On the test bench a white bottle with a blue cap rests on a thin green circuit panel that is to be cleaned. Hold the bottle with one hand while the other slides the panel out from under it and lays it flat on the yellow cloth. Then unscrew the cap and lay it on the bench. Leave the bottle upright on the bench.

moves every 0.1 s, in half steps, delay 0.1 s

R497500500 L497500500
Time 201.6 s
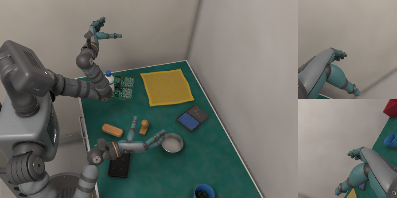C551 R511714399547484587588505453096t515488623i521606624m504606625r487607622l472604602e443763323 L466678496574510567566510426096t515512623i521394624m504394625r487393622l472396602e459740459

R497494500 L497494500
R499480498e503482500 L496480498e500482500
R499464498e502464499 L497464497e499466498
R496452498e503456500 L496452498e502456499
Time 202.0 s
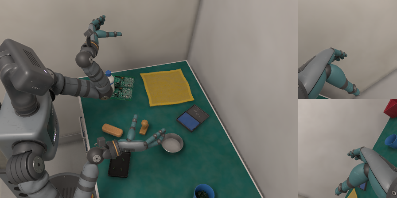C551 R511711399547484587588505453096t515488623i521606624m504606625r487607622l472604602e444762323 L466675496574510567566510426096t515512623i521394624m504394625r487393622l472396602e460738459

R496450498e507456502 L497450500e504452499
R499456498e504458502 L499456498e502460499
R500462500e500460500 L499460498e497464500
R497466500e496460498 L497464500e494470499
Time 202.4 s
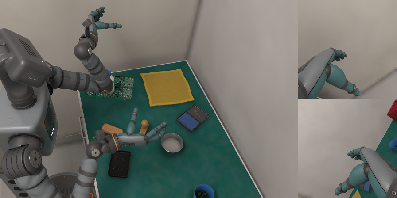C551 R511700399547484587588505453096t515488623i521606624m504606625r487607622l472604602e445750323 L467664496574510567566510426096t515512623i521394624m504394625r487393622l472396602e460726459

R497476500e490468498 L497476500e490482500
hold
hold
hold
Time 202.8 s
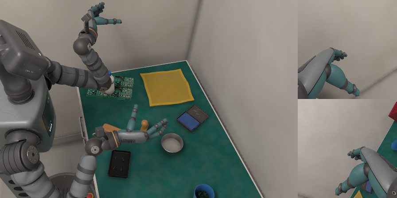C551 R511697399547484587588505453096t515488623i521606624m504606625r487607622l472604602e443746323 L466661496574510567566510426096t515512623i521394624m504394625r487393622l472396602e459723459

hold
hold
R492502506499498498500t500504501i500496501m500496500r500496500l500497502 L500504510500498503500t500496501i500504501m500504500r500505500l500503502
R490510516497494497500t500510501i500490501m500490500r500490500l500493504 L507514525498496504500m500505500
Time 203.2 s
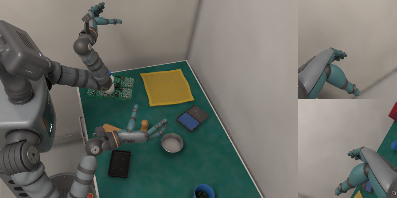C551 R511697399547484587588504453096t515488623i521606624m504606625r487607622l472604602e443746323 L467661496573510567566510426096t515512623i521394624m504394625r487393622l472396602e459723459

R490520529495490497500t500505501i500496501m500499500r500494500l500496502 L515532547498494507500i500505501m500505500r500505500l500503502e470540504
R488530539490488498500t500519503i500491502m500494500r500493500l500495502 L524546563499494511500t500497500m500501500r500504500l500503502e461554496
R484538547489484499500t500503500i500497500r500498500l500498501 L525560572499496514500t500491502i500505501m500501500e449560501
R484538550490482498500t500502499i500497499r500496500l500499501 L524570573501500514500t500497500i500502500m500502500
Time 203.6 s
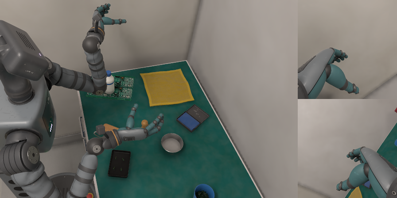C551 R508704408537489592593500462077t515504626i521594627m504598625r488597622l472595607e442747324 L472671510569517570568515429090t515505625i521401626m504399625r488401622l472401605e450734460

R483538552487482497500m500497500r500498500 L517576571503504513500t500493501i500503500
R482540554486482499500t500507500i500497500m500496500 L509582568503508510500t500487501i500506501m500505500
R480540555486480499500t500499500i500499500m500498500e522490505 L500588560502514506500t500503499i500499499m500501500
R480538555486480499500e528488506 L493592552503518503500i500497499
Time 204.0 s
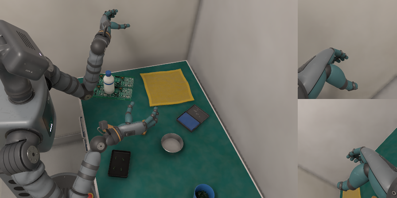C551 R504713421523498597597496476074t515504625i521593626m504594625r488595622l472595607e445746326 L475690525572521566562522425076t515495626i521406626m504403625r488401622l472401605e431747461

R479540556483478498500i500502500m500501500e530486509 L481594544504520502500m500499500
R477542560482476500500i500501500e534484513 L469596535503522500500i500498500e368532487
R475542564482476500500e541480518 L454592522500526497500t500501500e357520480
R472544567482474500500 L441586507499528493500e358506466
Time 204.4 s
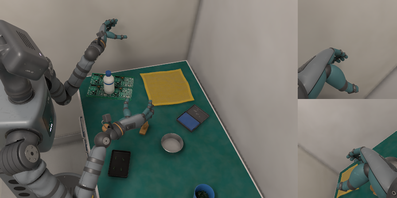C551 R499723435506511599600493495079t515500624i521594625m504594625r488595622l472595607e452743329 L470711533583520552548523415088t515505624i521401625m504402625r488401622l472401605e402754458

R472546570480472501500 L431576489498528491500e360490452
R470550571477472501500 L424566474496526493500e363472444
R467552573477470501500 L422556458496524495500e373456436
R466554575480470501500 L426550444495522497500e386444433
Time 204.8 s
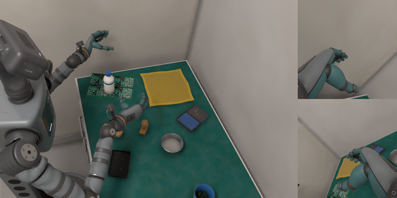C551 R492733449487524596599494515079t515500624i521594625m504594625r488595622l472595607e460738334 L456725529592517536533519408088t515505624i521402625m504402625r488401622l472401605e379752450

R466556572480472501500 L437550433491520502500e406440435
R468558568482474500500 L452554428489516509500e423438441
R470556561486476499500 L472562428486512517500e440440459
R472552554487478497500 L490570431481508524500e455448480
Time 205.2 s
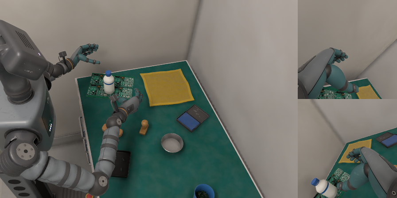C551 R484748467465538586592498538079t515500624i521594625m504594625r488595622l472595607e469729350 L443739513595525521519512402088t515505624i521402625m504402625r488401622l472401605e354735433

R476546546489482499500 L505572437480506529500e467462504
R479538538492486499500 L514566445482506528500e481480518
R485528525495490497500 L515550462485504523500e494496521
R490516513497494497500 L511532476490502516500e501502520
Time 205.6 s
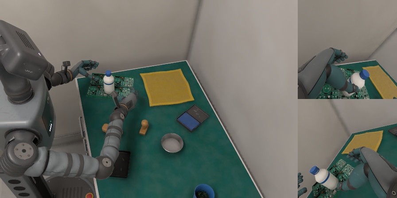C551 R479757475456544578587500549079t515500624i521594625m504594625r488595622l472595607e471724361 L445754501588545513514501401088t515505624i521402625m504402625r488401622l472401605e350731434

R495506504 L507516486496502508500e500502513
L501504494500502503500e501500507
hold
L499498498
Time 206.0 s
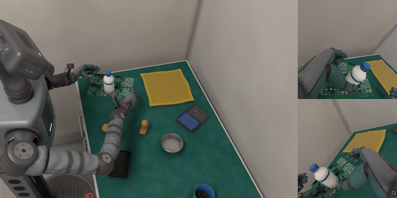C551 R479758476456545578587499550079t515500624i521594625m504594625r488595622l472595607e471724362 L446756499587549512513500401088t515505624i521402625m504402625r488401622l472401605e350731435

hold
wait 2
R497498497 L497498497
R495498497
L497498497
